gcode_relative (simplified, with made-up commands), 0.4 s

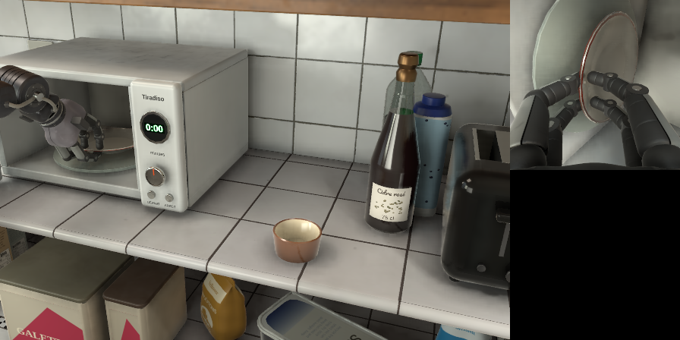R 440 660 75, 28 67 -69, 27 63 73, 0, tips 18 -16 146, 18 -1 144, -18 0 144, -18 -14 146. Camera 678 -406 478, 10 91 -41, 99 -11 1

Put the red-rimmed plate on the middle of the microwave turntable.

G91 G1 X0.0 Y0.7 Z-0.4 A0.0 B0.0 C0.0 S4.3
M100 (thumb) -0.4 -19.7 6.5
M100 (index) 0.0 26.4 16.8
M100 (middle) 0.0 28.3 17.8
M100 (ring) 0.0 -25.4 10.9
